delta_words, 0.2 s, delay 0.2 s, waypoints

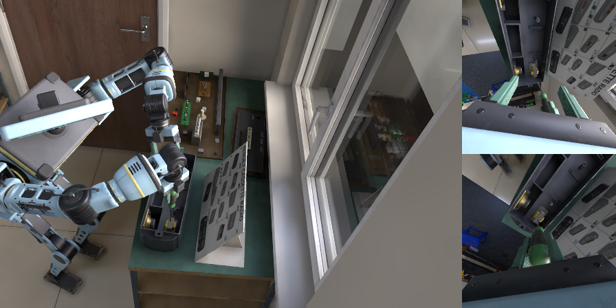R -56 1192 830, 0 100 -1, 69 0 73, 29. L -88 1173 993, 24 88 -42, 90 -36 -24, 80. Base. Camera 1461, 10 75 66, 99 -13 0

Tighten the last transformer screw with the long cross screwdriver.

R left 4 down 6 near 22 ccw 40 close 29 L right 0 tipleft 1 B500500500
